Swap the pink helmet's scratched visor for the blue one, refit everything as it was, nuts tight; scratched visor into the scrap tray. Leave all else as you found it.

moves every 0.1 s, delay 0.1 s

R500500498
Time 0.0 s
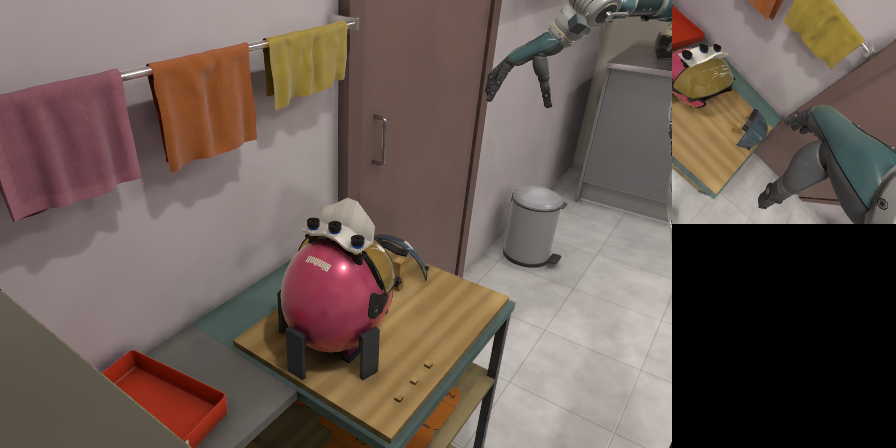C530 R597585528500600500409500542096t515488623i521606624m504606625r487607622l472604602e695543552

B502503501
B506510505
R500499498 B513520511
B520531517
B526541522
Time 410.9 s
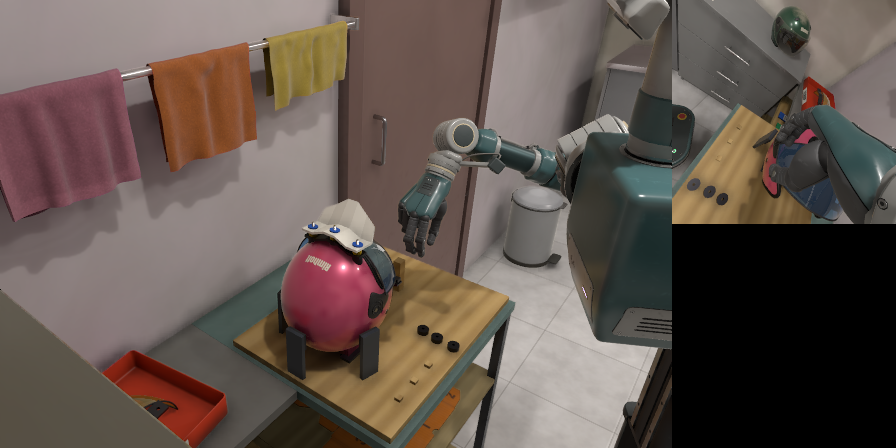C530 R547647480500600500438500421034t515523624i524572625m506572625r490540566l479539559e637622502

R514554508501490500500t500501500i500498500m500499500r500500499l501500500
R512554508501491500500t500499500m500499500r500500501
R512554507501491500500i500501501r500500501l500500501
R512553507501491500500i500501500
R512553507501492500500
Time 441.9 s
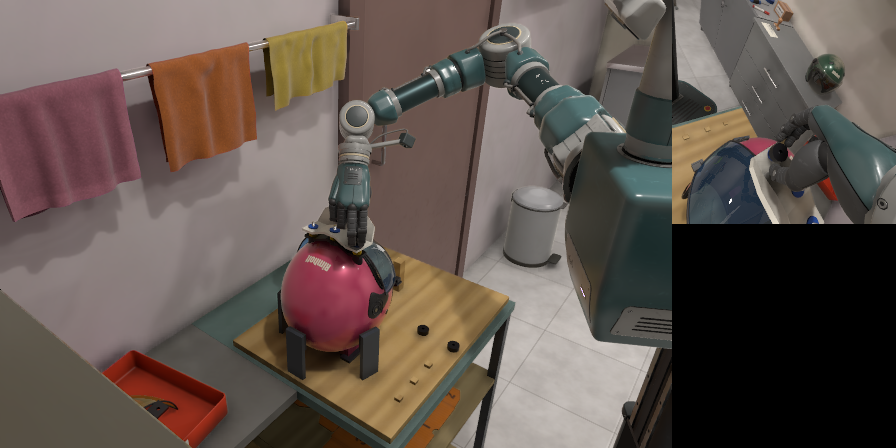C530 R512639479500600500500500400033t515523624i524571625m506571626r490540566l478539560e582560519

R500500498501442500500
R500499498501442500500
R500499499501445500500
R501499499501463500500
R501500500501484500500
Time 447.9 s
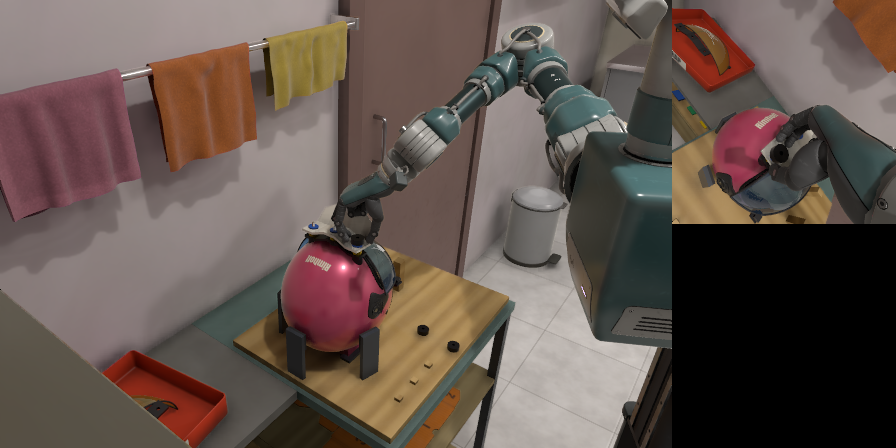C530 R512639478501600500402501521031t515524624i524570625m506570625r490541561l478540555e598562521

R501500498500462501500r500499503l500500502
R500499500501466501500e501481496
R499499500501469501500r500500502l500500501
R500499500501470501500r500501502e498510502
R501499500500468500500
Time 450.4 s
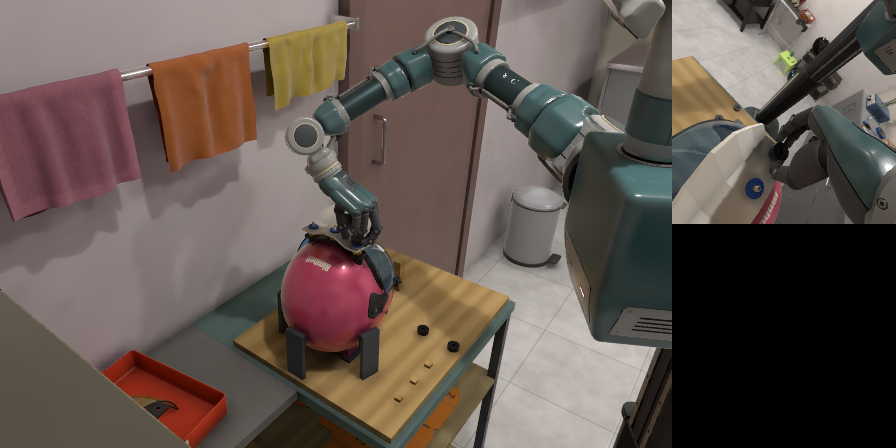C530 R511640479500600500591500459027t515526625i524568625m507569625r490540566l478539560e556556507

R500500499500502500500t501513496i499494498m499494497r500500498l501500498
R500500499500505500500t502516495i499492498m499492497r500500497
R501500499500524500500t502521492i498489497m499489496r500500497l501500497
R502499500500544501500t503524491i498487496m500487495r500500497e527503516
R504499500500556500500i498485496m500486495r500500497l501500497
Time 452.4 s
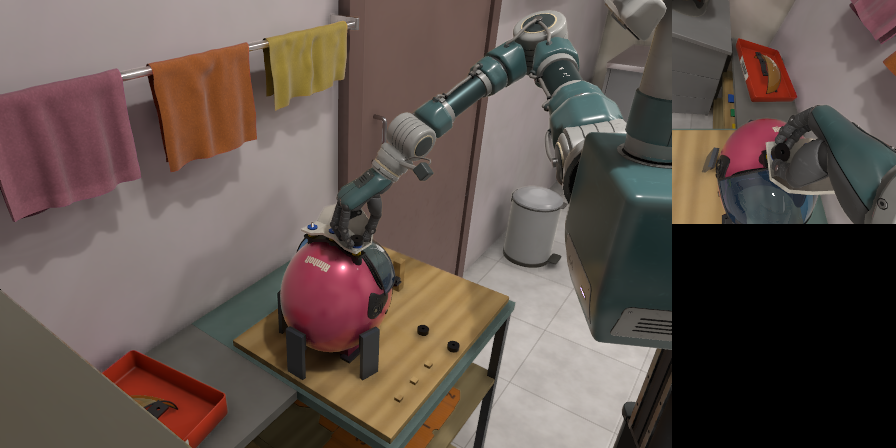C530 R512640478500600500403500475020t514531624i524565625m506566625r490543556l478542551e602556520

R500500498500541500500
R499500498501544500500t502511497
R499500498501547500500t502510497
R499500498500551500500i499494499m501495498
R499500499500556500500
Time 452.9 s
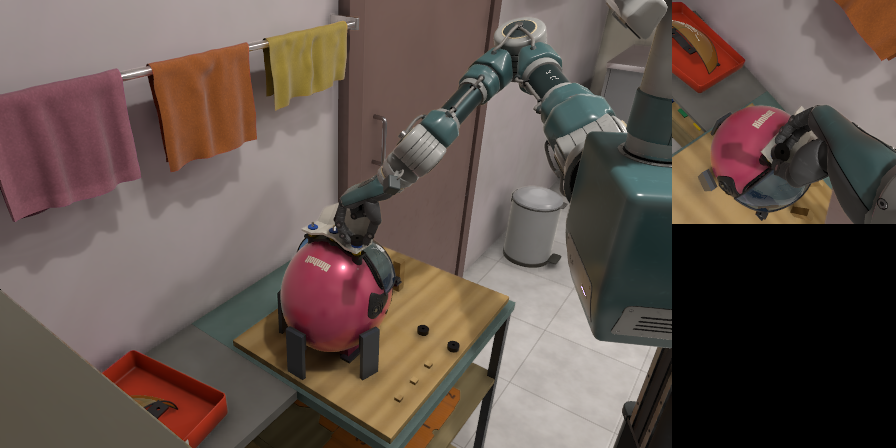C530 R512640478500600500411500545020t514531624i524565625m506566625r490543556l478542551e589556519

R500500500500558499500
R500499500500556499500
R501499499500538499500i498496499
R501499499500517499500t503510498m500496499
hold
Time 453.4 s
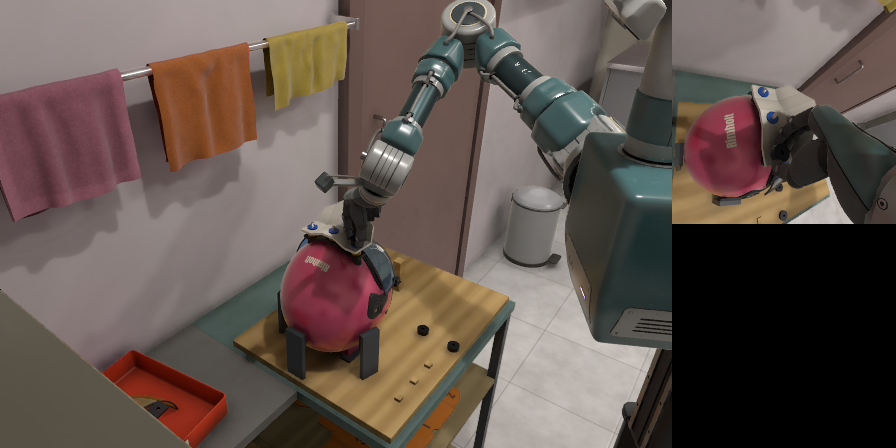C530 R511640478499600500479500598020t514530624i524565625m507566625r490543556l478542551e562548507

hold
R501500499t503509498
Rt502508498m500496499
R500499498t501504499i500498499m500498499
R501497499501499500500t500501500i500499500m500499500
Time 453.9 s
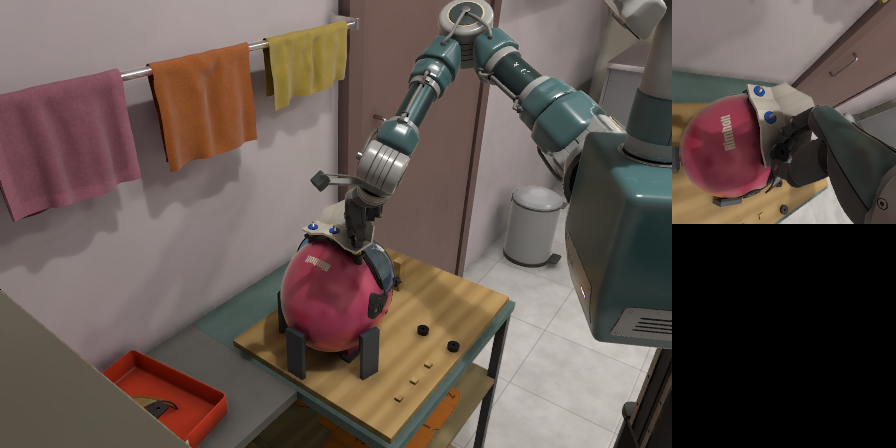C530 R512640478500600500482500598021t515530624i523566625m507566625r490543556l478542551e561548507

R501496499500498500500t500499500i500501500m500501500
R501496499500498500500t500499500i500502500m500502500
R501497498500488500500t500499500i500502500m500503500
R501499498501467500500t500498500i500503500m500503500
R502500498500450500500t500497500m500503500
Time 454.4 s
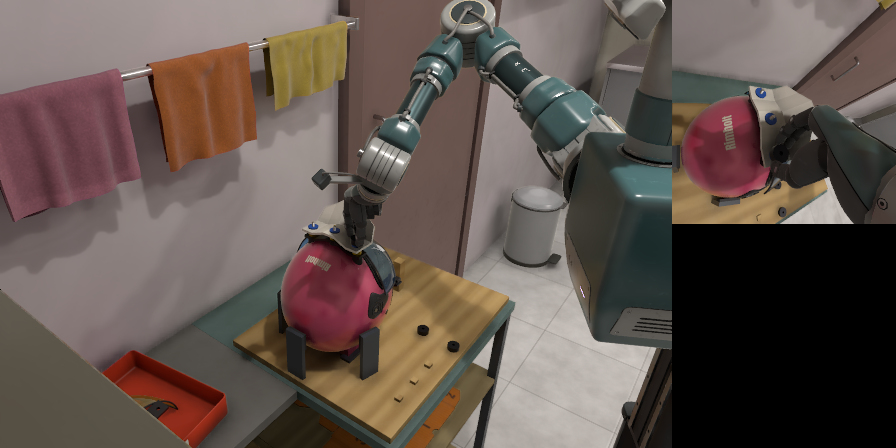C530 R511639478500600500475500597025t514528624i524568625m506569626r490543556l478542551e563547507

R503500499500443501500t500496500i500502500m500501500r500498502l500499502
R503500499500445501500r500499504l500499503
R502500498501450501500t501498500r500497505l501498506
R501500498500454501500r500499506l500500504
R501500498500458501500r500500504l500500502
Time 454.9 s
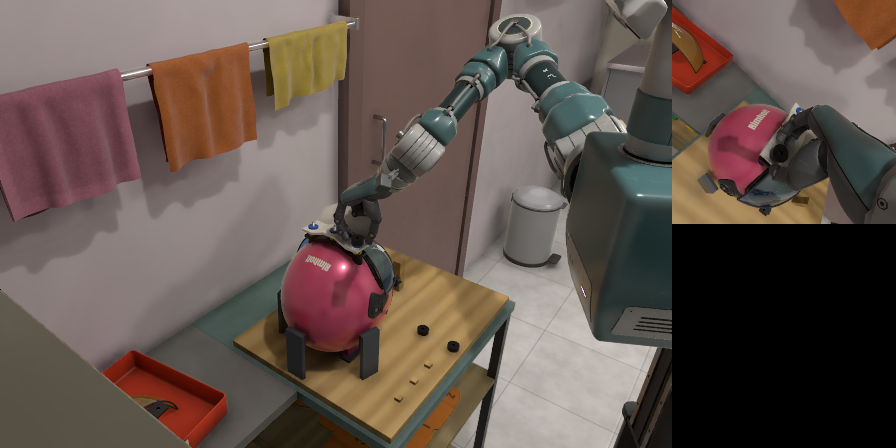C530 R512639478501600500409501541032t514524624i524570625m507571625r490541560l478540554e591558520

R501500498500460501500r500501503l500500502e533528504
R500500498501461500500r500500502
R499499499501463500500r500500502e504488498
R499499500501466501500l501500501
R500499500500468501500r500500501e497503500
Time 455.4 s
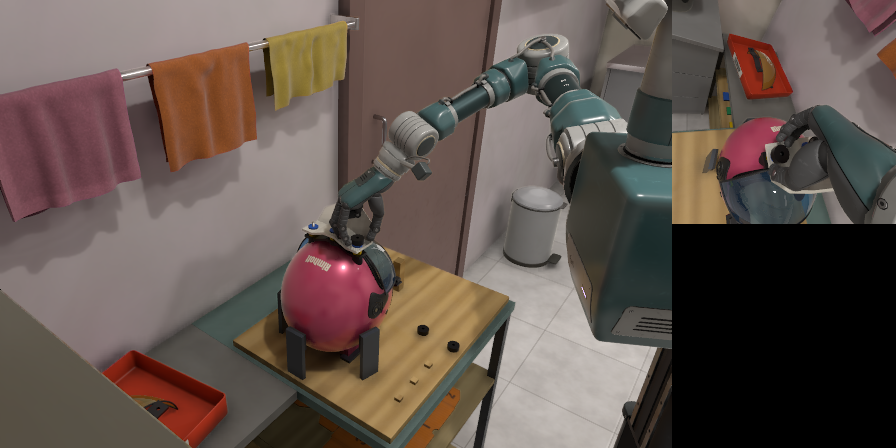C530 R513639478501600500404501472032t515523624i524570625m507571625r490541565l478540558e604565522

R501499500500467501500l500500501
R501500500501464500500l500499501
R501500500501461500500
R501499499500458500500
R501499499500452500500
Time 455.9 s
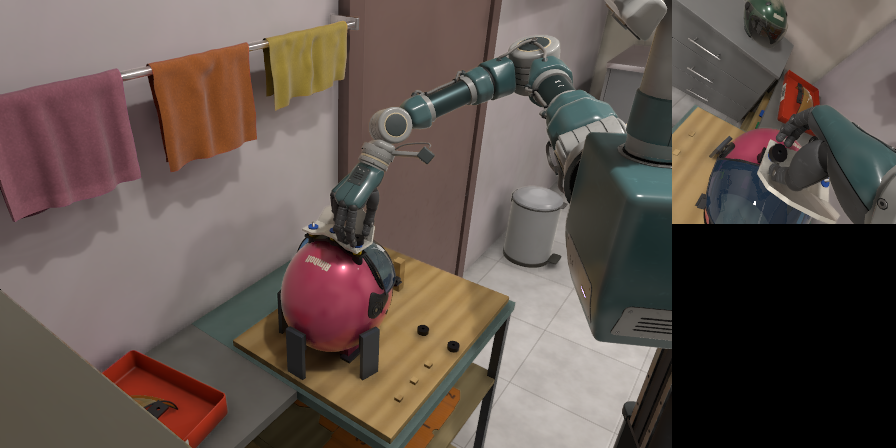C530 R512639479501600501438501422032t515523624i524570625m507571625r490541566l479539559e599565522

R500499499500445501500
R500499498500442501500
R500499498500442500500
R500499498501442500500
R500499498501442500500
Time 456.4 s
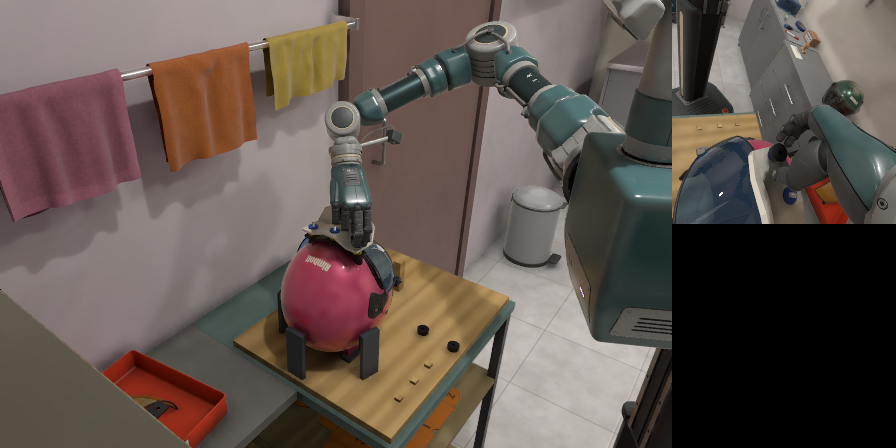C530 R512639479500600500526500404032t515523624i524570625m507571625r490541566l479539559e575559517

R501500499501442500500
R501500499501449500500
R501499499501470500500
hold
R501499500500499500500
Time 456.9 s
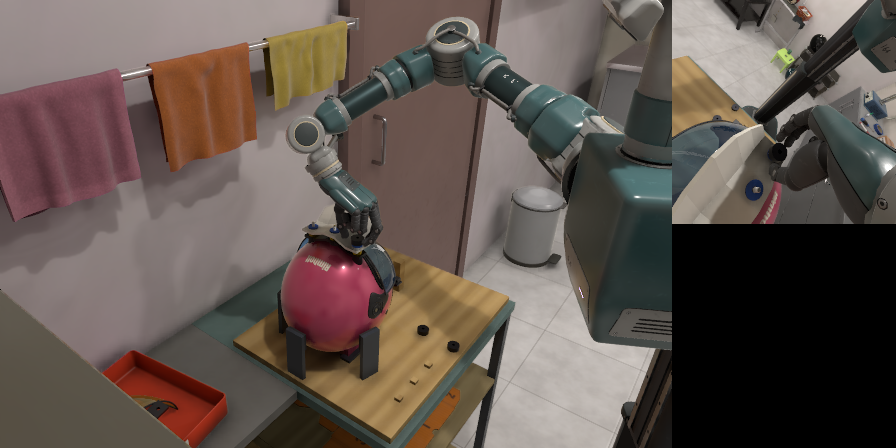C530 R511639479500600500591500458032t515523624i524570625m507571625r490541566l479539559e557556507

hold
hold
R501502498t500504500i500496500m500496500
R501504498500501500500t500505500i500495500m500495500
R502503499500502500500t500505500i500495500m500495500
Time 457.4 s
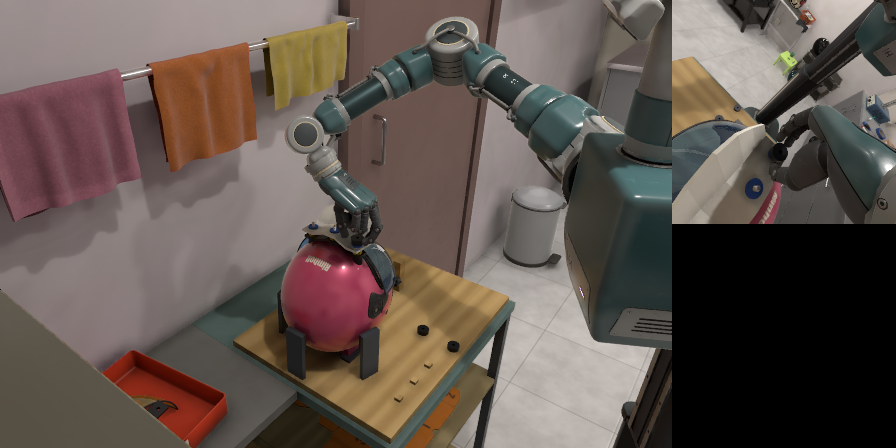C530 R511639479500600500591500459031t515524624i524569625m507570626r490541566l479539559e556556507

Rt501508498i500496499m500496498r500500499l500500499
R500500499500502500500t502519494i499492497m499491496r500500497l501500498
R500500499500506500500t502520493i499491497m499491496l501501497
R501499499500524500500t501515495i499492498r500500497
R502499500500544500500t501517494i498491497m500490496r500500497l501500497e527503516
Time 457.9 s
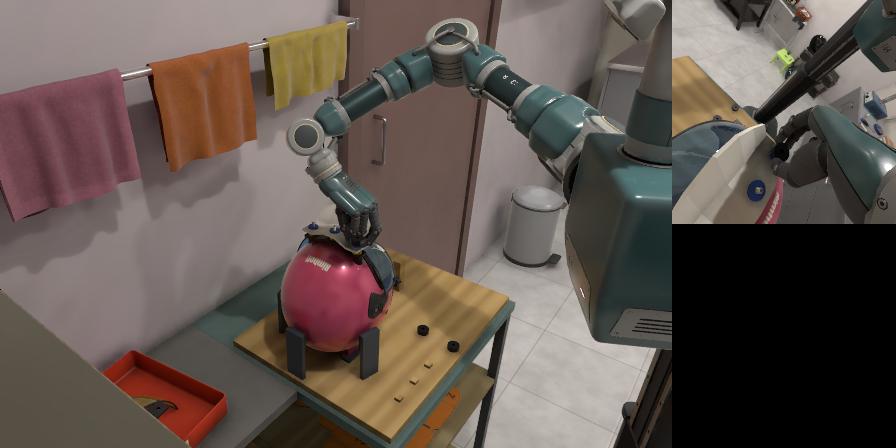C530 R511640479500600500589500455019t516532623i524565625m506566625r490541564l479539557e557557508

R503499500500555500500i498490497r500500497l500500498
R503499500500558501500t501519493i498488497m500488496r500500497l500500498
R502499499500558501500r500500497l500500498
R502499498499558500500
R502500498499556500500t501517494i499490497m500489496r500501498l500501498
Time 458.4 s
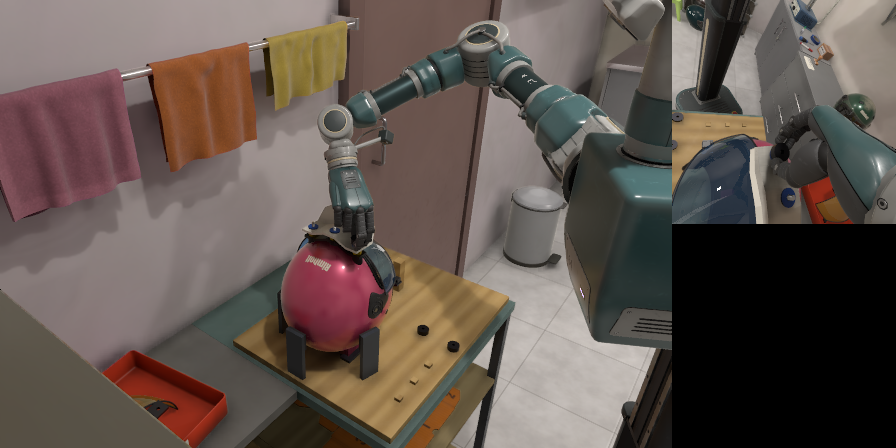C530 R512640479500600501520501402019t515532623i524565625m506566625r490540559l479540554e577559517

R502500499500555500500t501513496i499492498m500492497e553515511
R501500498500549500500t501511497i499494498m500493498r499501498
R501500497500543501500t500510497r499501499l500501499
R500500497500538501500t500509498i499495499m500493498e525507501
R500499497500533500500i499495499m500494498r500502499l500501499e511487497
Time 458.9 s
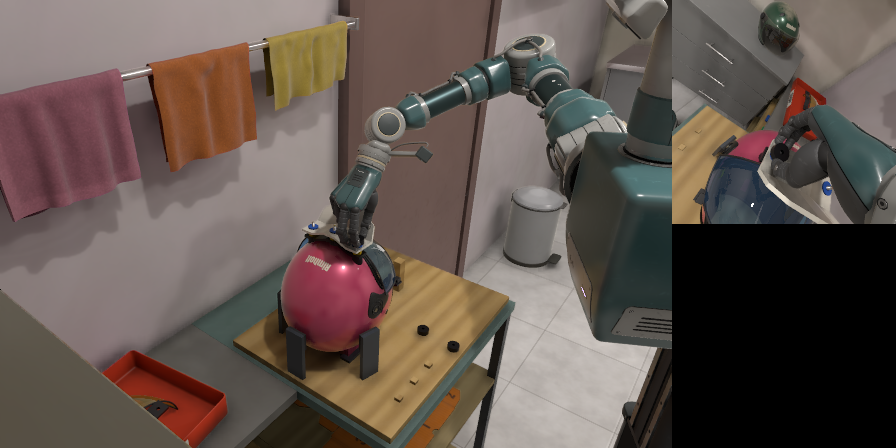C530 R513640479500600500435501424020t515531624i524565625m506566625r490542557l478541552e600566522

R500499497500528500500
R500500498500525500500t501509498i499496499e492458489
R501500497499524500500t501508498i499497499m500495499
R501500497499524499500t501507498m500496499
R501501496499529499500i499498499
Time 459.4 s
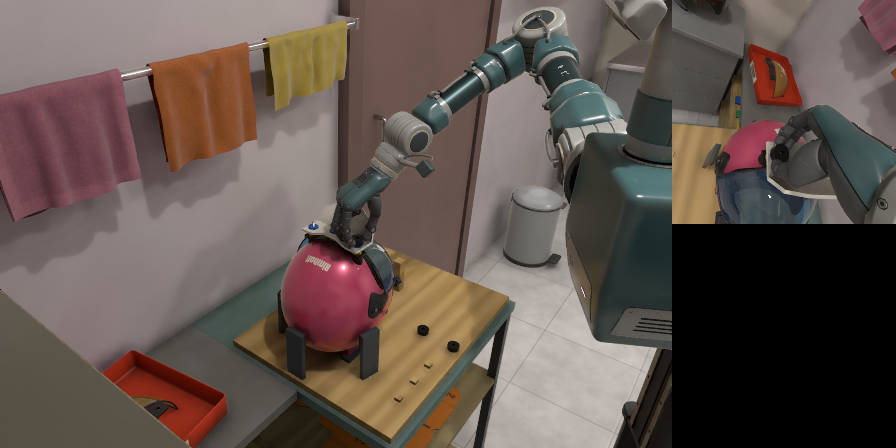C530 R513640479500600500407500464020t515530624i524564625m506566625r490543556l478542551e600552518

R501501497500536500500t502506498
R501500498500541500500t502507498i500497499
R500500499500545500500t502511497i500495498m500493497
R499500497500548500500t502515496i499492498m500491497
R499500497501551500500t502517495m500491497
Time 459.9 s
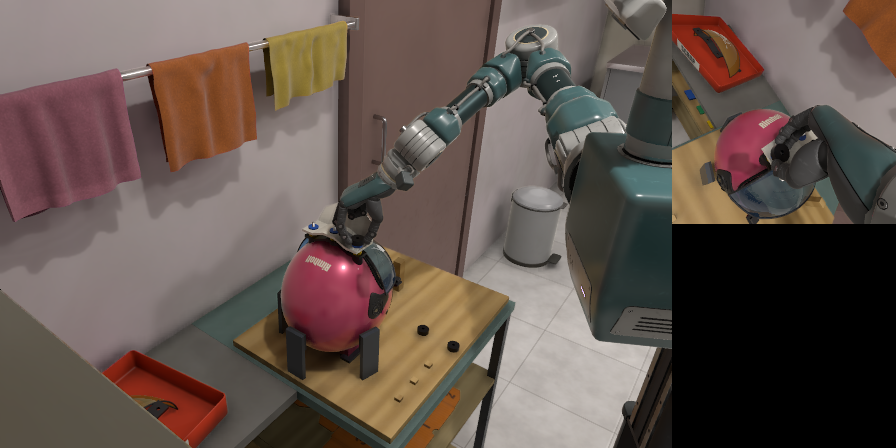C530 R512640479500600499403500526020t515530624i524565625m506566625r490543556l478542551e596560521

R499499498500555499500t502518495m500491497
R500499500500558499500t502516495
R500499500500558499500t502514496i499494498m500492497
R501499499500542500500t502512497i499495499m500493498
R501499499500521500500t502510497i499496499m500494498
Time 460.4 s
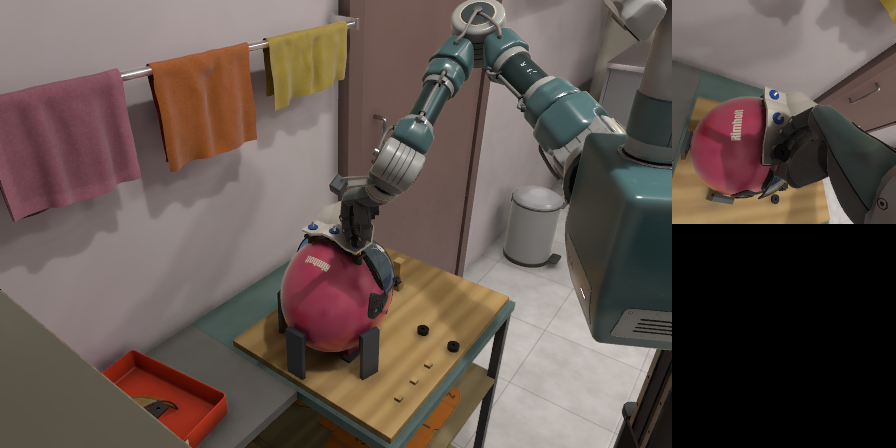C530 R512640478500600500465500594020t515530624i524564625m507566625r490543556l478542551e565548509

Rt502509497i499497499m499495498
Rt501508498
Rt501507498i500498499m500496498
Rt501509498i500496499m500495499
Rt501507498i500497499m500497499
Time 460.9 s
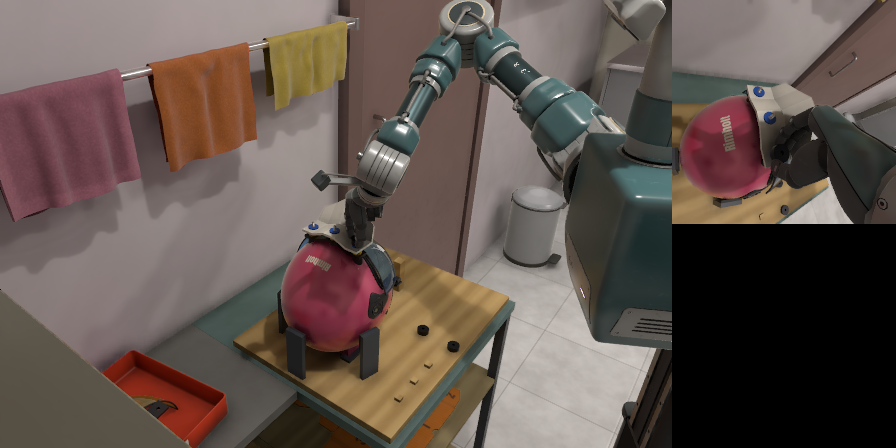C530 R512640478499600500483500599021t515530624i523564625m506566625r490543556l478542551e561547506

R500497498500499500500t500502500i499499500m500499500
R501495499500498500500t500499500i499501500m500501500
R501496499500497500500t500499500i500502500m500501500
R502498499500491500500t500498500i500502500m500502500
R501500498501472500500t500497500i500503500m500502499
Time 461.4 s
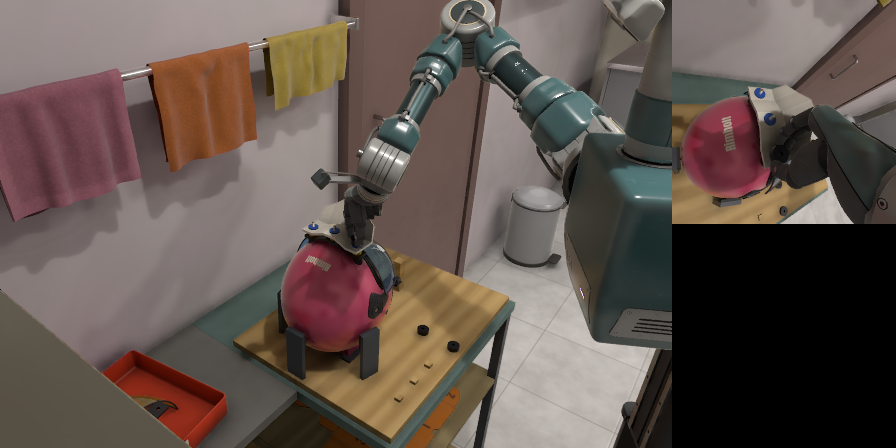C530 R511639478500600500480500598023t515528624i523565625m506567626r490543556l478542551e562547507

R502500498501453500500t500497500m500503499
R503499498500444500500t500497500i500502500m500502500r500499502l500499501
R503499499500443501500i500502500r500498506l501498505
R502500499500448501500t500498500r500499504l500499504
R501500498501453501500r500497504l500499503
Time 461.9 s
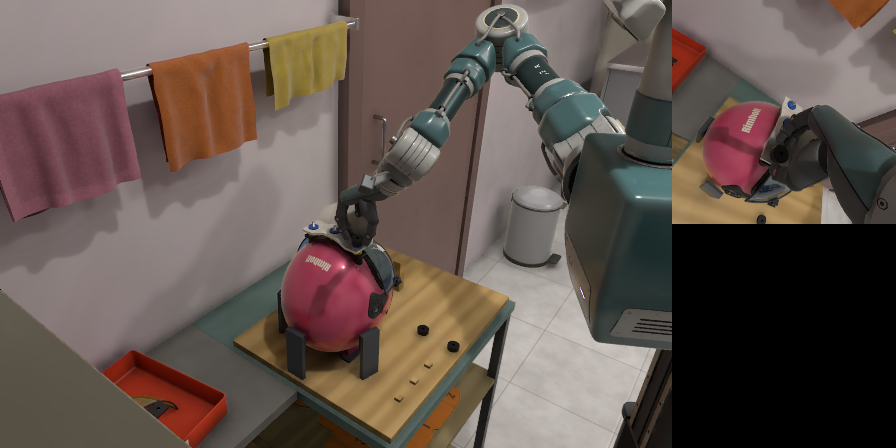C530 R512639478501600500419501559030t515525624i523569625m506571625r490542558l478541552e585553517

R500500498500457501500r500498504l501498503
R500500497500459500500l501498503e533521505
R500500497500461500500e515495499
R500499499501464501500r500500502l500500501
R500499500501468501500l500501501
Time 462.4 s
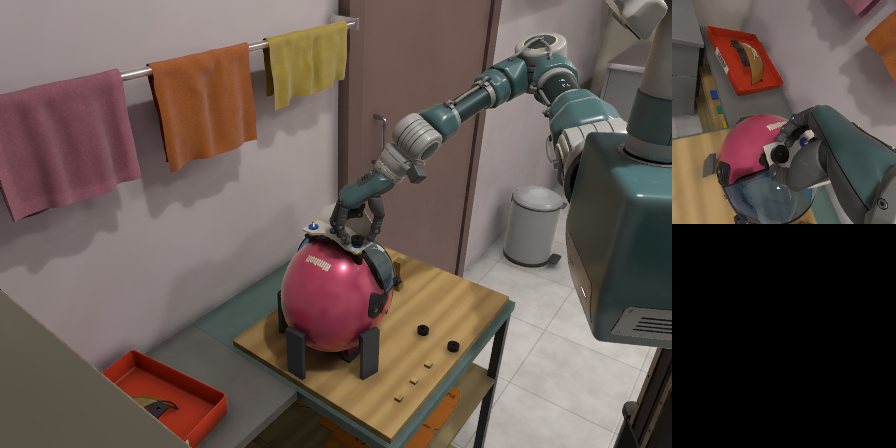C530 R513639478501600500401501486032t515523624i523570625m506570625r490539564l479538558e603563522

R500499501501471501500r500501501e497496499
R500499500500471501500l500501501
R501500500500468500500
R502500500500464500500
R501499500501460500500
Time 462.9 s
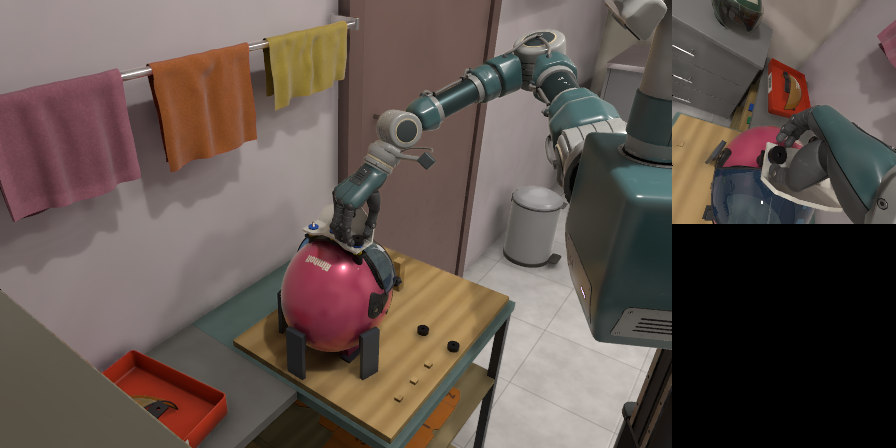C530 R512639479500600500423500437032t515523624i523570625m506570625r490540566l478539559e602564522

R500499499501454500500
R500499498500447500500
R500499498500443501500
R500499498500442501500
R500499498500442500500
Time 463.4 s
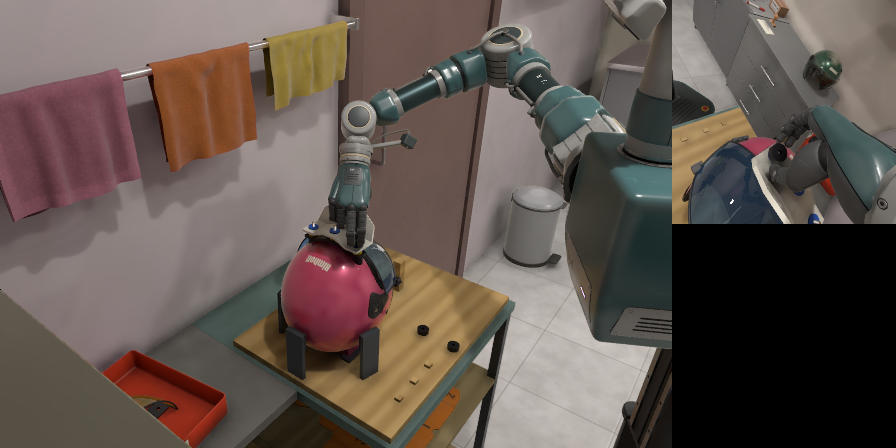C530 R512639479500600501496501400032t515523624i523570625m506570625r490540566l478539559e583560519

R501499498500442500500
R500499499501442500500
R500500499501443500500
R501500499501459500500
R501499499501481500500
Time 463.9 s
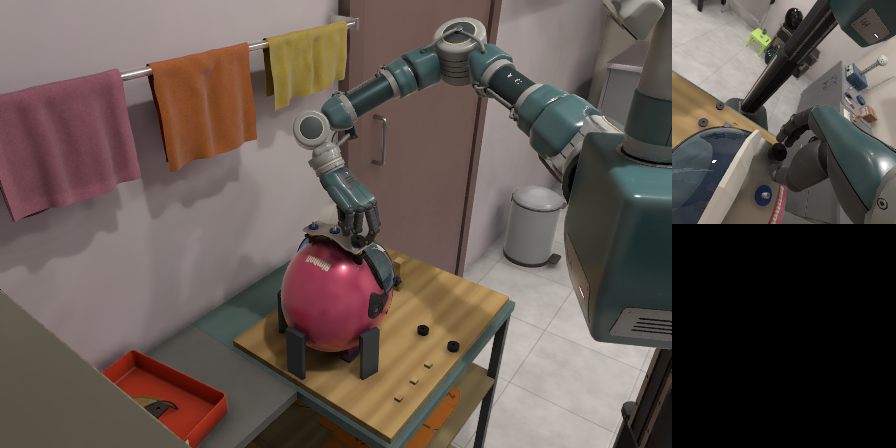C530 R511639479500600500583500444032t515523624i523570625m506570625r490540566l478539559e559556509

R502499500
hold
R501500499500500500500
hold
Rt500503500i500498500m500496500
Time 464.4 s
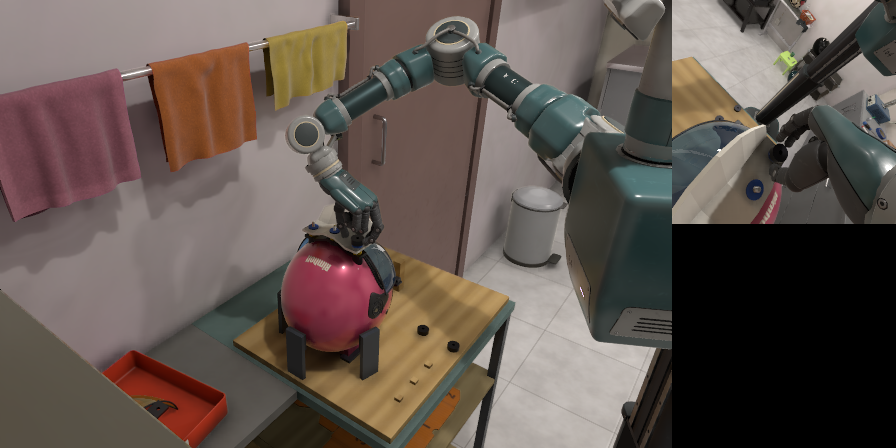C530 R512639479500600500591500459032t515523624i523570625m506570625r490540566l478539559e557556507

R501502499500501500500t500504500i500496500m500495500
R502503499t500504500m500495500
R501503499500502500500t500504500i500496500m500501500
Rt500503500i500502500m500501500
R500500499500502500500t500499500i500501500m500499500
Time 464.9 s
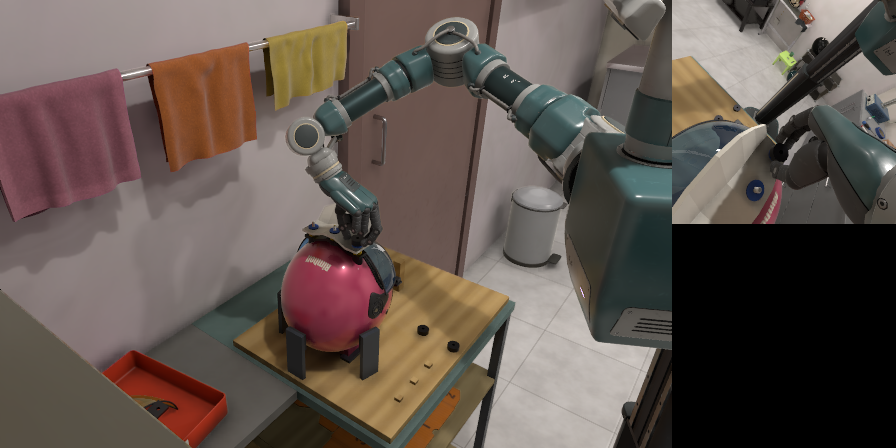C530 R512640479500600500591500458024t515528624i523566625m506567625r490540566l478539559e556556507

R501500499500508500500t501505499i500497500m500495499r500500499e503498501
R502499499500525500500t501510497i499493499m500492498r500500497l501500497
R502499499500541501500t501514496i499492498m500491497
R502499500500548501500t501515495i499492497m500490496r500500497
R502499500500549500500t501517494i499491497m500489496r500500497l501500498
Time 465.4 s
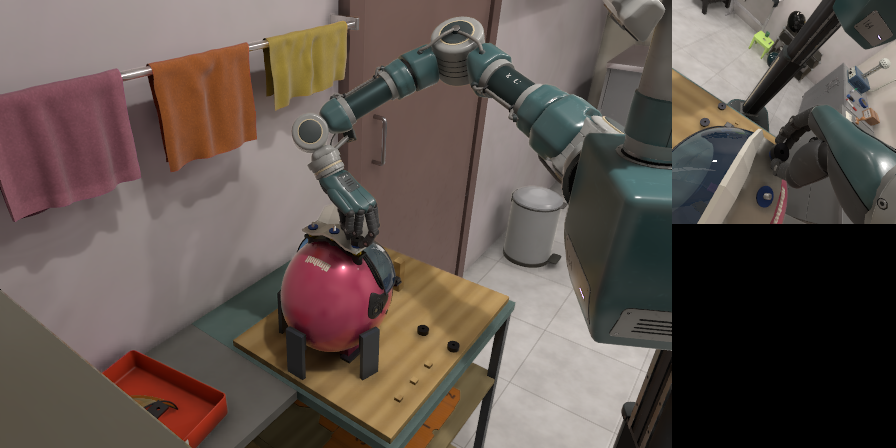C530 R512640479500600500573500432020t515531624i523565625m506566625r490540563l479539557e562557510

R502499499500550500500t502519493i499491497m499488495l500500498
R502499499500550500500r500500497l500500498
R502499498499550501500l500500498
R501499498499546501500t501516495i499492498m500490496r500501497l500501498
R501499498499536500500t501517494l500501498
